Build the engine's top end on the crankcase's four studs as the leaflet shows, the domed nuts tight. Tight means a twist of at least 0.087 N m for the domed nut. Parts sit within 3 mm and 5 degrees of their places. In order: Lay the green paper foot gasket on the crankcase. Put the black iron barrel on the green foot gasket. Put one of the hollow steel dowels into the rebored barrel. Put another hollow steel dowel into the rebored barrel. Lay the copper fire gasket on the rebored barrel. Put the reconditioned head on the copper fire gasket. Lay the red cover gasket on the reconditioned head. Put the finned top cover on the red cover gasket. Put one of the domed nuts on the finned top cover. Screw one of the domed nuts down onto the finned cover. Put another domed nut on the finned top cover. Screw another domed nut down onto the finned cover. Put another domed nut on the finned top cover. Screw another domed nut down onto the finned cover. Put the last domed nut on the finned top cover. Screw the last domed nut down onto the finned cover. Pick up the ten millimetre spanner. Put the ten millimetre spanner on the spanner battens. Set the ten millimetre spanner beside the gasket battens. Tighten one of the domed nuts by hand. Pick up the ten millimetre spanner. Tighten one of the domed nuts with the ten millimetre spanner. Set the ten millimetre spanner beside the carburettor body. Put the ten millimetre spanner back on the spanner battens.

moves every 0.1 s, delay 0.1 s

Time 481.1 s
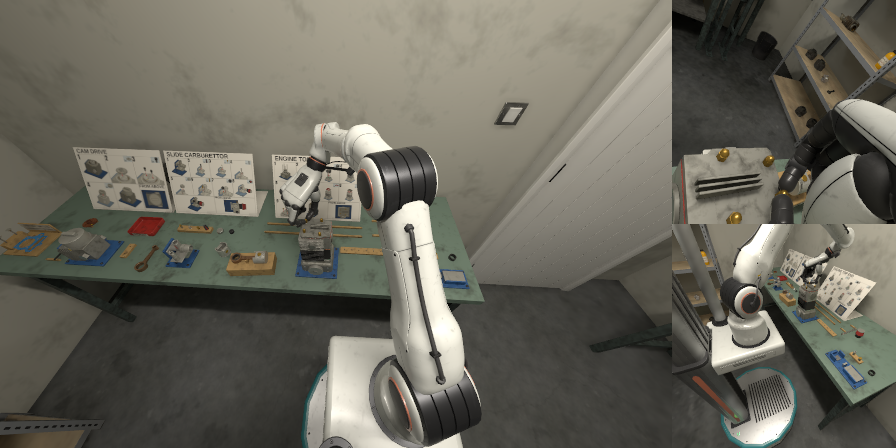C550 R471649381496600496432494427000t525552654i526579657m509563591r486560581l469559574e523556318 E503549

R501498498505514493500t500504499i501496498m500500501
R501497498510527487500t500508497i502493496r500500501l501500501
R500496497510533486500t500510497i502490495m500501500r500500499l501500500
R500497499508536488500t501510496m500501498r500501499l500500499
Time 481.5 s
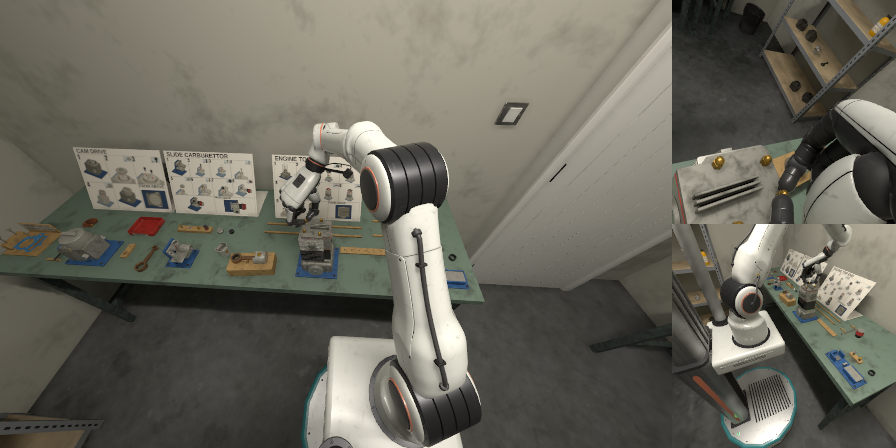C550 R472649381506600502419506441000t525553654i526579657m509563592r486560581l469559574e524550311 E503549

R501498500506538491500r500501498
R502498500504540495500l500501499
R503498500502541499500i502489494m500500499
R503498500501540500500
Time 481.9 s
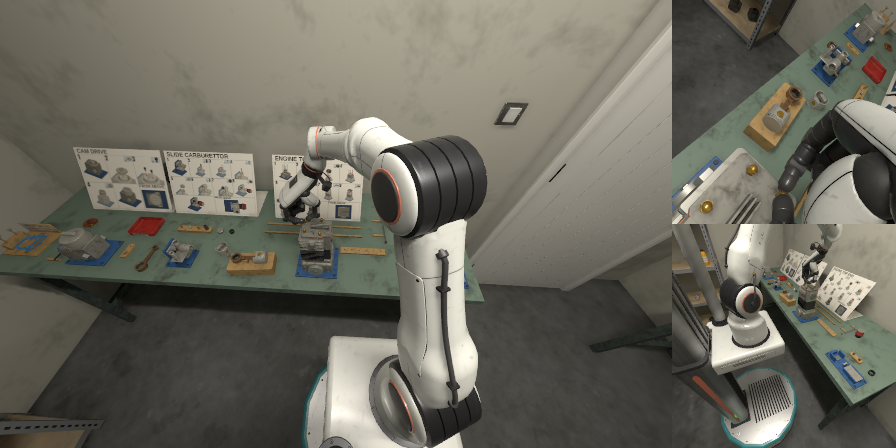C550 R473649382522598501403522494000t524553654i526579657m509564590r486561580l469559573e526541299 E503549

R503499499502537500500
R503499499502534500500
R503499499502533500500
R503499498501531500500
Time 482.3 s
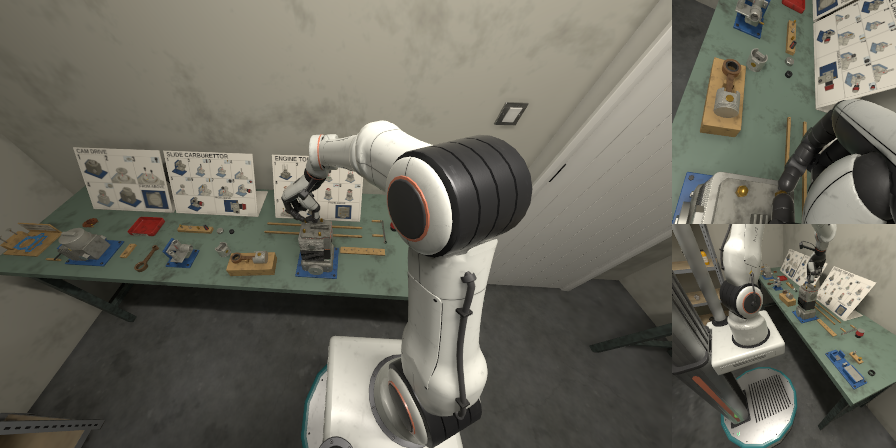C550 R473649382519598489415522547000t524554654i526579657m509564589r486561580l469560573e528537291 E503549

R503499498501529499500
R503499498501528499500
R502499498501528499500
R503499498501528499500
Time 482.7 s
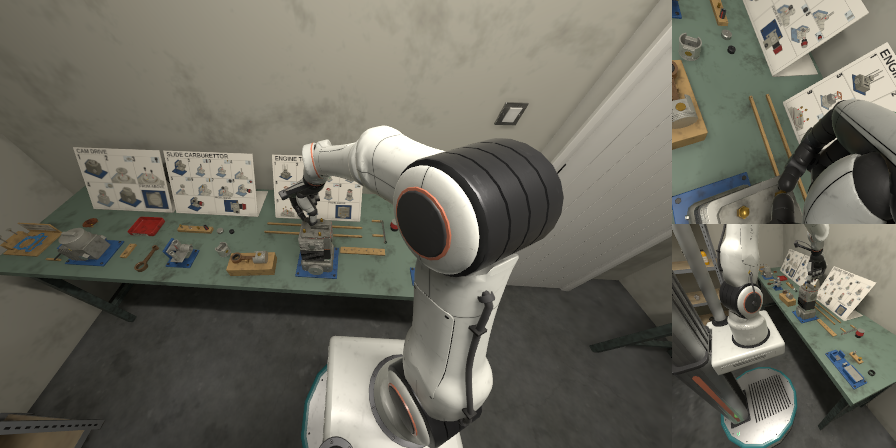C550 R473649381512598482444522580000t524554654i526579657m509564589r486561580l469560573e529535285 E503549

R503499498501528499500
R503499498500529499500
R502499498500529499500
R502499498501531499500
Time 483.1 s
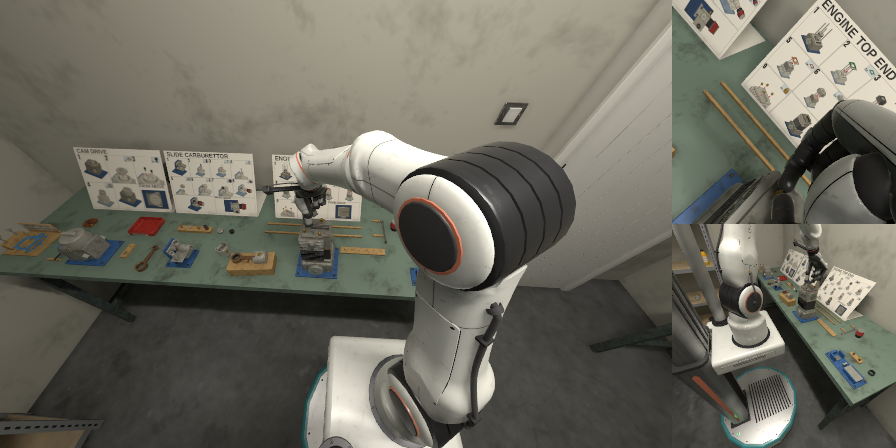C550 R474649381503598479483521596000t525554654i526579657m509564589r486561580l469560573e528534282 E503549

R502499497502533498500
R502499497503534498500
R502500496506535496500
R501500496509535493500
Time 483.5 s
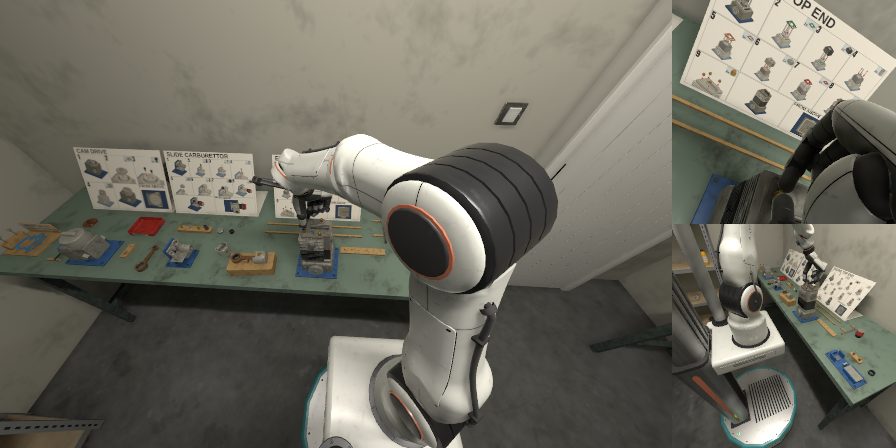C550 R473649380493598482530519593000t525554654i526579657m509564589r486561580l469560573e526535282 E503549

R500501496510535491500
R499501497508539491500
R499502498506544491500
R499502498504543490500
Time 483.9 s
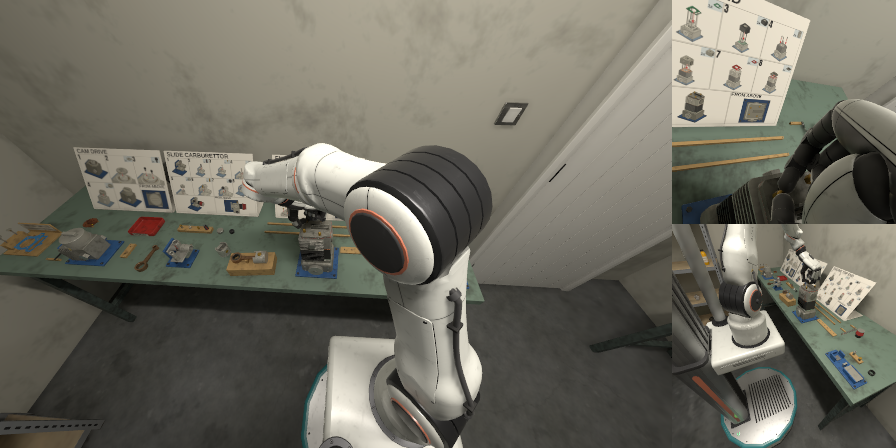C550 R473649380497600499576503565000t524554654i526578657m509564589r486561580l469560573e516538287 E503549

R499502499502539489500
R499502500501536490500
R499501501500531490500
R500501501499524490500
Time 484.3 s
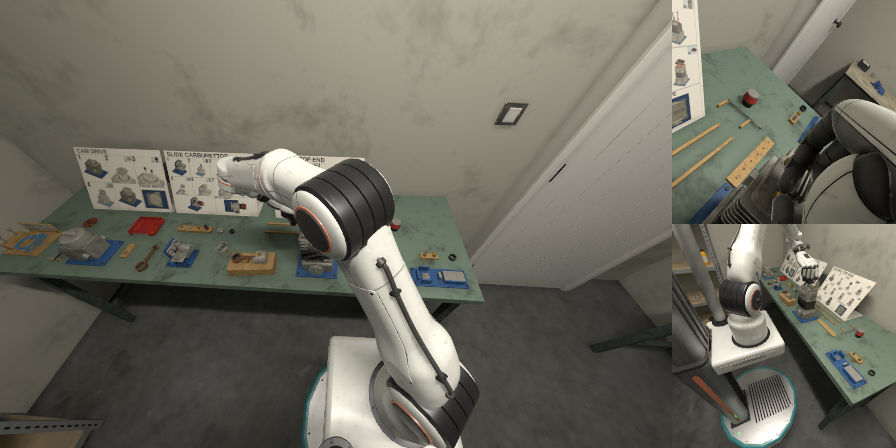C550 R473648380512599502599488511000t524553654i526578657m509564589r486561580l469560573e501552301 E503549

R500501501499520490500
R500501501499516493500
R501501500499509497500
R502501500
